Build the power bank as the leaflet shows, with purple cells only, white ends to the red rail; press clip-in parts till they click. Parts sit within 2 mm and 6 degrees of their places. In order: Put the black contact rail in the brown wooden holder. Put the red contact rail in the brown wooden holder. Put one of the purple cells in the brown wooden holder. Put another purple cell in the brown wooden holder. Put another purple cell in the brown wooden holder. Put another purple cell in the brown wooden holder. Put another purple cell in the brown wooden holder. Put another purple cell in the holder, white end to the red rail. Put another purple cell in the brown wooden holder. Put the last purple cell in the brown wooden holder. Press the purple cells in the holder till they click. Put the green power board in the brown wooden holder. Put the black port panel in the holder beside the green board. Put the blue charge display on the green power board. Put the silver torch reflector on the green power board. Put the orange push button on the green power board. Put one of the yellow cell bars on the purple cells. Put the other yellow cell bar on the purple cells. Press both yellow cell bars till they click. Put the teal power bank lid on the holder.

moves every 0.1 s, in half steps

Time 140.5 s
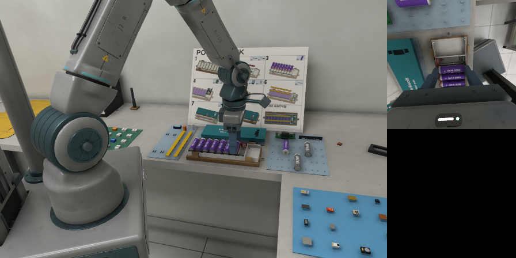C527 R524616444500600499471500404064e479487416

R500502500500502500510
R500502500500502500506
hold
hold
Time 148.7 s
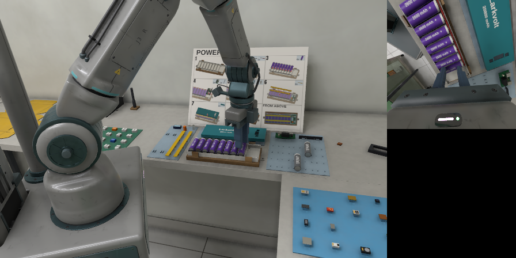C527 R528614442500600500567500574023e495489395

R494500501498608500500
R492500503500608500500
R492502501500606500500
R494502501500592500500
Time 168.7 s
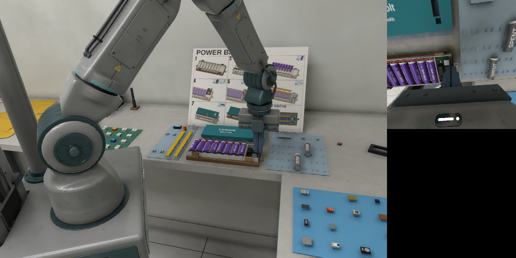C527 R540618438501600499595499470001e495492404

R500508500
hold
hold
R500502500500500502512
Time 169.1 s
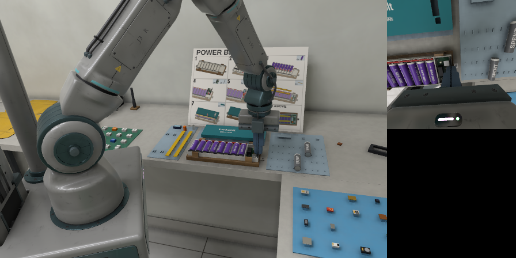C527 R540619438501600499596499470001e496493404

hold
R500502500500500500500
hold
hold
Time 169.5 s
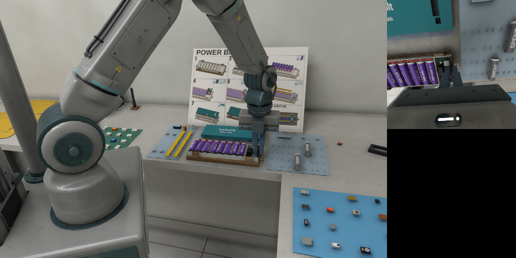C527 R540619438500600499596499470013e496493404

hold
hold
hold
R500484500
R498468500
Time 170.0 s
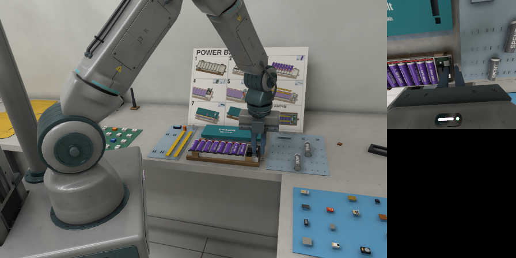C527 R540618438500600499596499470013e496492404

R491458506
R481460518
R457474542
R432490565500500500523
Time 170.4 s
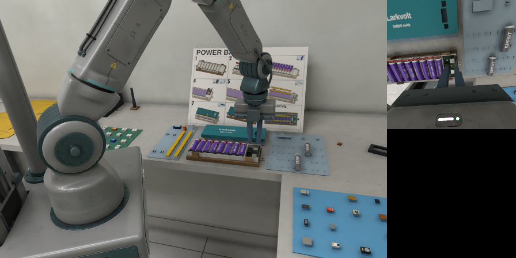C527 R536611442501600499595499470013e490488404

R415498582
R408500589
R404500590
R402500590
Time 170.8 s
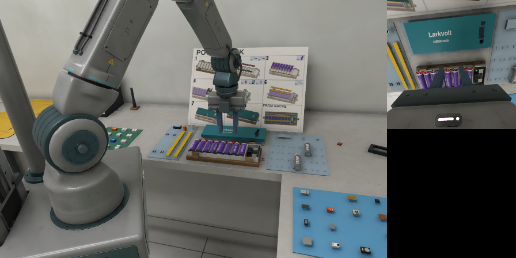C527 R517611460501600499595499470036e481487414

R402500592
R402500592
R402500592
R404500590
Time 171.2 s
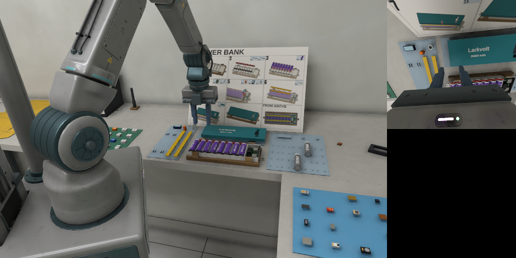C527 R497610479501600499595499470036e472488424

R406500588
R411504585
R429518567
R449534545
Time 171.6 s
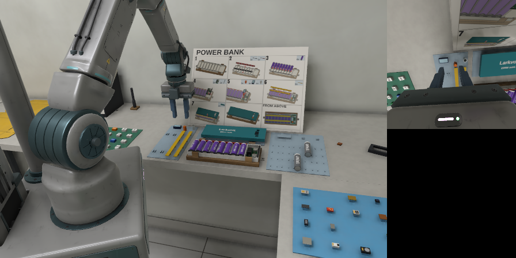C527 R479612496501600499595499470036e464493435

R476536523
R493528507
R500516500
hold
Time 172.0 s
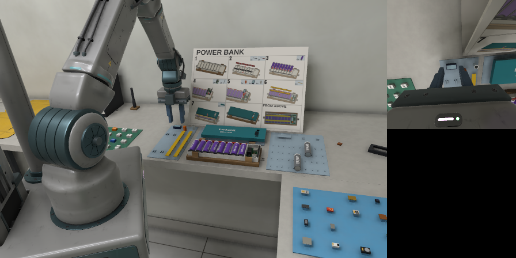C527 R476618499501600499595499470036e463497439

hold
hold
R500508500
R500518500
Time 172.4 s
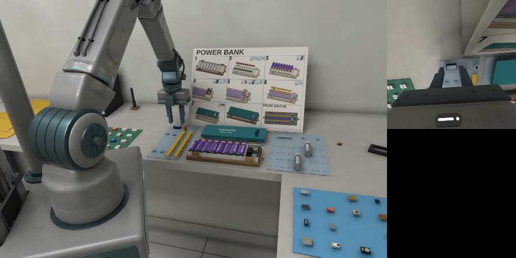C527 R476619499501600499595499470036e463497439

R500524500
R500520500
R500512500
hold
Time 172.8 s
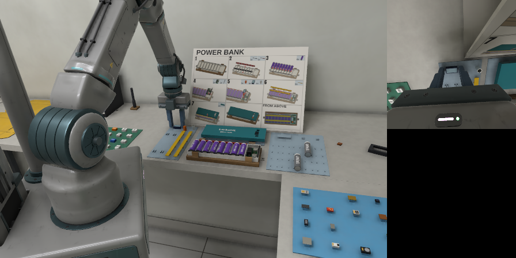C527 R476623499501600499595499470036e464499441

hold
R500500500500500500483
hold
hold
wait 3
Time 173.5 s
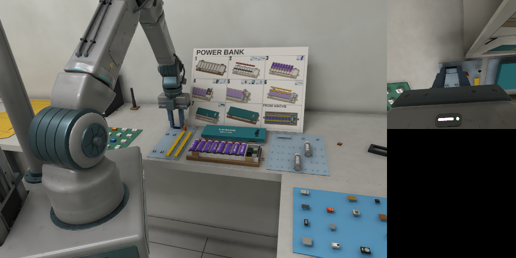C527 R476623499501600499595499470029e464500441

R500484498
R502466498
R505452495502504500500
R512448488500510500500
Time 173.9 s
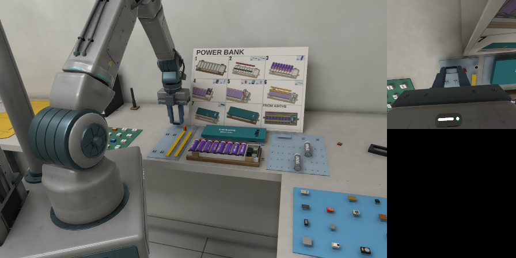C527 R476617499501600500595499469029e463496438

R533464468500524500500
R555484444500542502500
R576498424500556502500
R584500414498566500500
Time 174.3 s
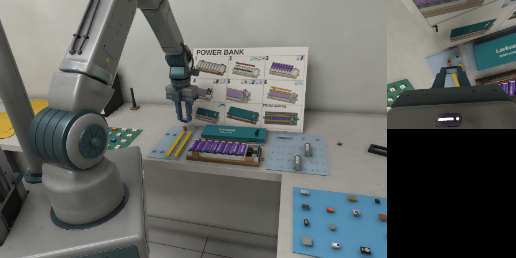C527 R484612491500600500586500450029e465491431

R590500409498570500500
R592498409500570500500
R593500406500568500500
R591500407500570498500
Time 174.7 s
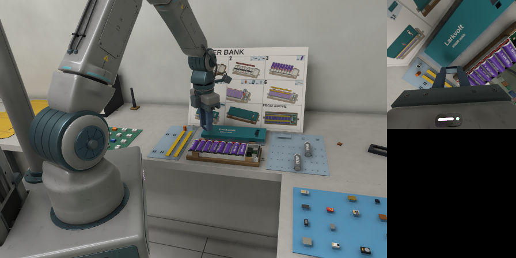C527 R503612472500600500552500414029e471487424

R592500409500570498500
R591500407498568500500
R590500409498566500500
R583500416500564500500
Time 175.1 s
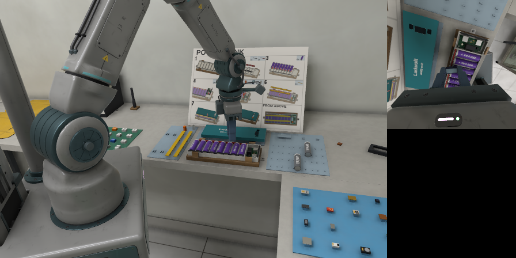C527 R524612451500600499498499400029e477487418

R566504434500550498500
R545506454500534498500
R522506478500518500500
R507506493
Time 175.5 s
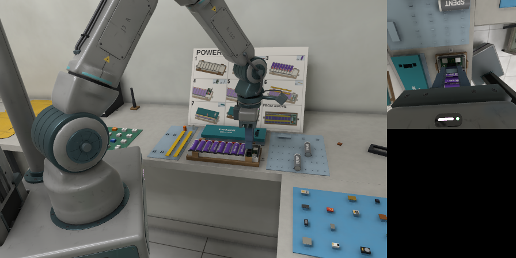C527 R534613440500600499471499404029e482488416

hold
hold
hold
hold
R500502500
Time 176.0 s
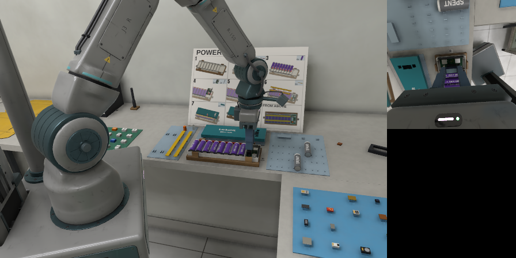C527 R534614440500600499471499404029e483489416

R500506500
R500512500
R500516500
R500514500
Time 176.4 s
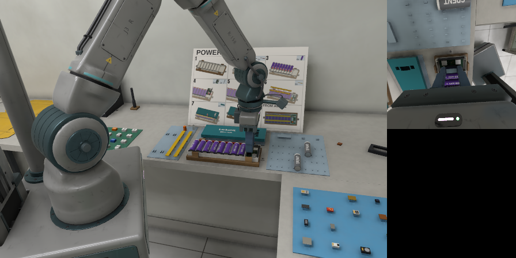C527 R534616440500600499471499404029e484490417

R500510500
hold
hold
R500504500
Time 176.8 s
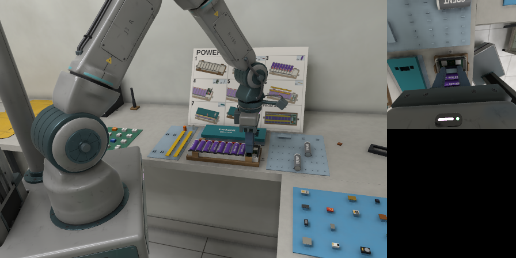C527 R534617440500600499471499404029e484490417

R500492500
R500482500
R500482500
hold
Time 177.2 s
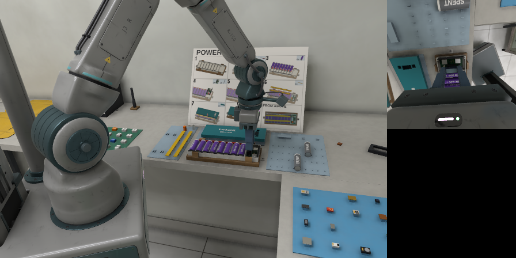C527 R534614440500600499471499404029e483489416

R500496500
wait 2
R500502500
R500506500
R500512500
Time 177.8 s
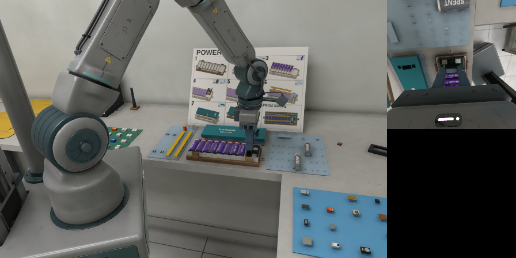C527 R534615440500600499471499404029e483489416

R500516500
R500514500
R500510500
R500510500500500498500
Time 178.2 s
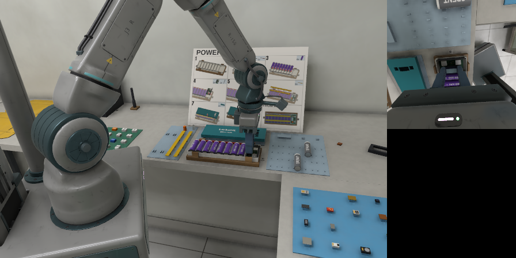C527 R534617440500600499471499404029e484490417

R500502500
hold
hold
R500508500
R500514500
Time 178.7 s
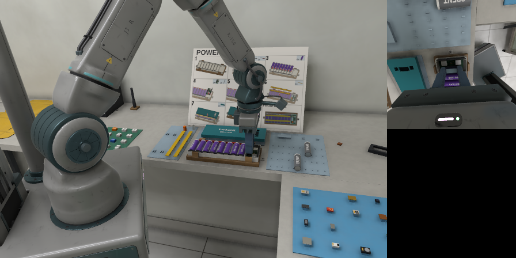C527 R534617440501600499471500404029e484490417

R500516500
R500520500
hold
R500516500
R500512500
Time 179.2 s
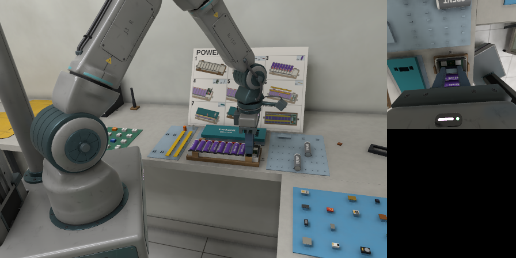C527 R534617440501600499471500404029e484491417

R498506500
R498504500
hold
hold
R498502500
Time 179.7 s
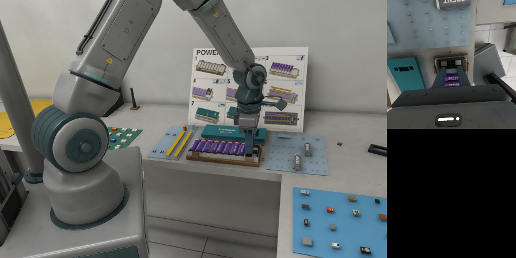C527 R534617440501600499471500404029e484490417

R498500500500500502510
R498500500500500502506
R500500500500500500500
hold
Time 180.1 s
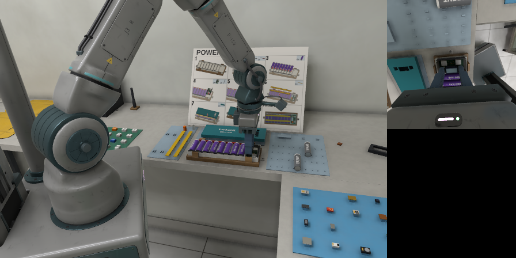C527 R534617441501600499471500404035e484490417

hold
hold
R500482498
R498466502
R488464514
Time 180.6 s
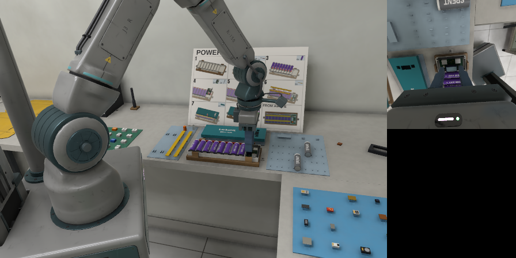C527 R534614441501600499471500404035e482489416

R475474531
R454486561e460494529
R432494587500500500484
R419500604
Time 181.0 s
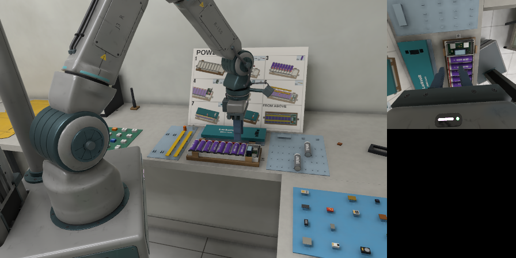C527 R527610449501600499471500404035e474487421

R415500608
R415500608
R415500608
R415500608500500502500
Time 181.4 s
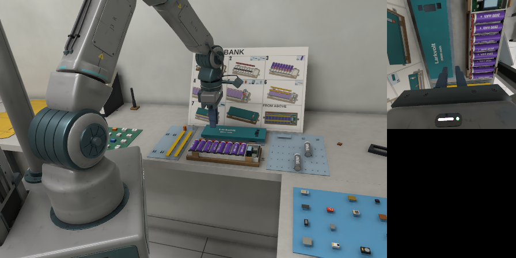C527 R507610475501600499470500404019e464489431

R419502604
R433514583
R453524559
R477528530
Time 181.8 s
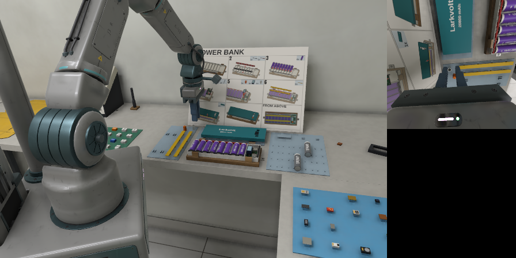C527 R493613492501600499470499404019e457495439

R492522512
R500514500
hold
hold
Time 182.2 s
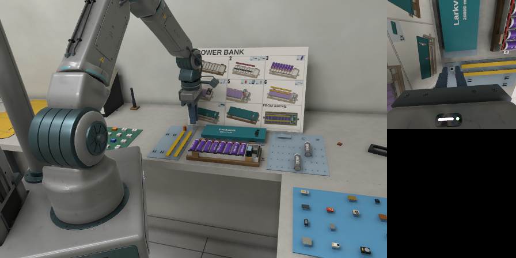C527 R492616494500600499470500404019e457497441

hold
R500508500
R500516500
R500520500
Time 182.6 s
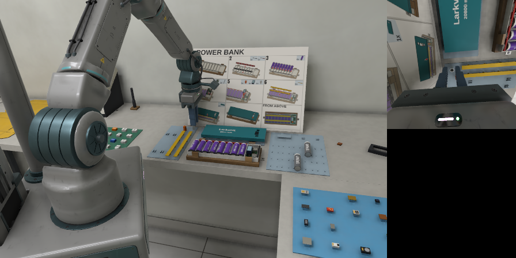C527 R492618494501600499470500404019e457498442

R500518500
R500512498
hold
hold
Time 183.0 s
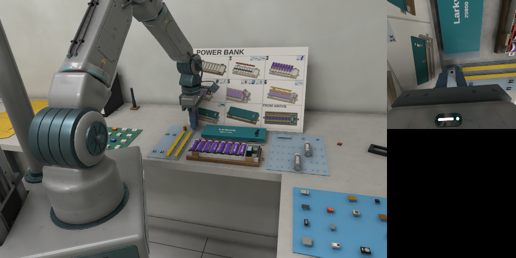C527 R492620494500600500470500404019e458499443

R500500500500500500482
hold
hold
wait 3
R500486500
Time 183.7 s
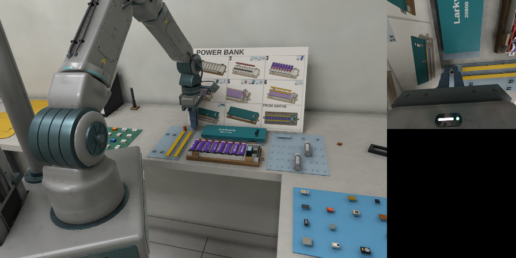C527 R492620494500600499471500404010e458499443

R500470500
R503452495500496500500
R510448488500490500500
R527462471500474500500
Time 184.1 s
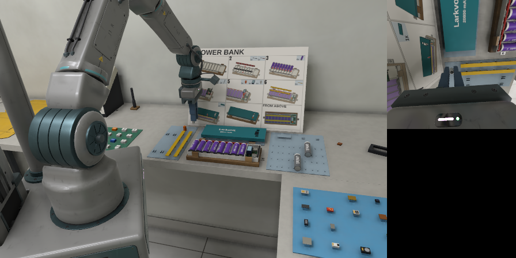C527 R493612493501600500474500404010e457494439

R546482449500454500500
R567496429500434500500
R579500415500420500500
R584500410500416500500
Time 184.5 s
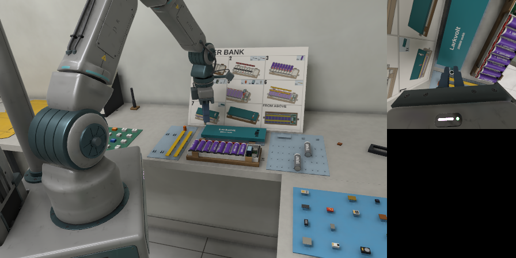C527 R504610482501600500509500400010e467490430

R585500408500414500500
R586498410498414500500
R584500410498414500500
R580500413500416500500
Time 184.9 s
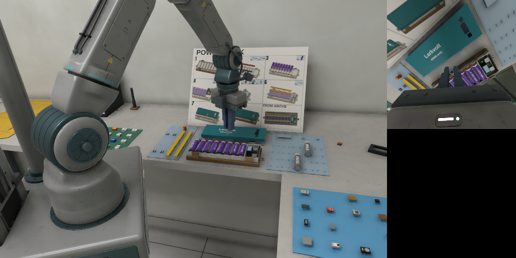C527 R521610463500600499565499424010e481488417

R575502418500422500500
R558504437500440498500
R537510459500460498500
R517510481500480500500
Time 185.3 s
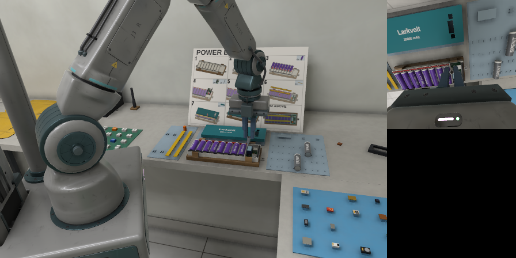C527 R536611447501600499594499467010e490489407

R507506493500492500500
R502502500
hold
hold
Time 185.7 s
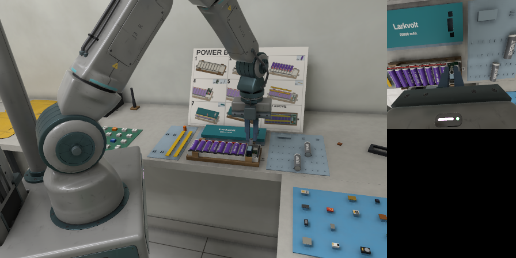C527 R537612446501600499596499471010e491490406

R500504500500500498500
R498510500499500496500
R498518500
R500522500500500498500
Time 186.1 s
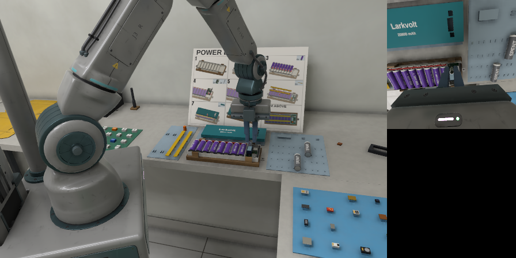C527 R536614447503600499596497471010e491490407

R502520500
R500514500
hold
hold
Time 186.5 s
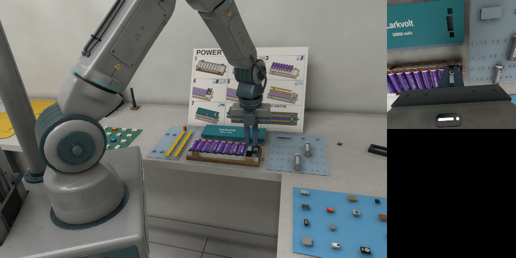C527 R537617447503600499596497471010e492492409

R500508500
R500514500
R500518500
R500520500
hold
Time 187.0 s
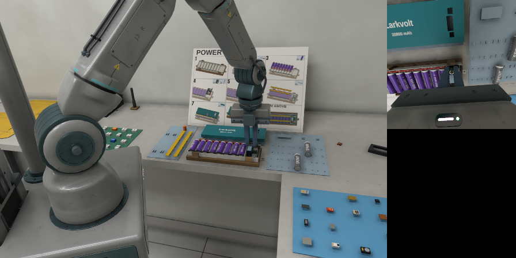C527 R537617447503600499596497471010e493492409

R500518500
R498512500
R498506498
R498504498
hold
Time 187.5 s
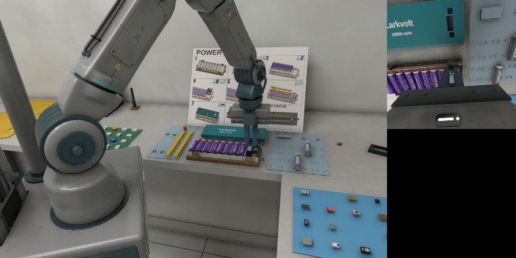C527 R537617447503600499596497471010e492492409

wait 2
R498502498
R498500498498500500510
R498500500498500500504
hold
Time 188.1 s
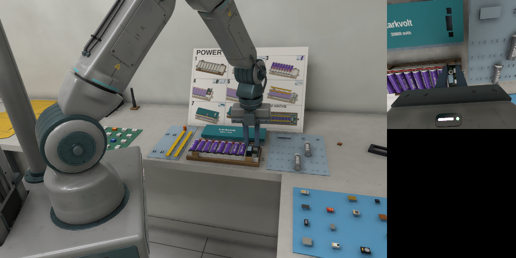C527 R537617446503600498596496471014e492492409

R496502501500500502500
hold
hold
hold
hold
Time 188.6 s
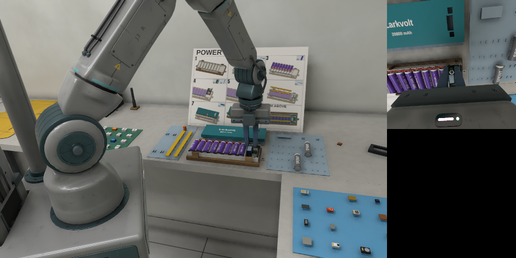C527 R536617446503600499596497471014e492492409

R498486500
R496472501
R489466508500502500500
R477474520500506500500
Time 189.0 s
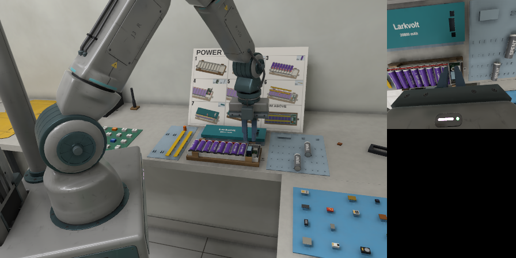C527 R535612448503600499595497470014e490489408

R454484541500512500500
R431494559500518502500
R413500574500522502500
R407500581502524500500
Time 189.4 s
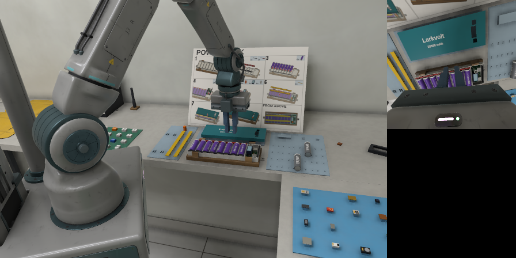C527 R522611458502600499591498459014e483488414

R405500582502526500500
R402500580500526502500
R402500580500524502500
R405500582502524502500
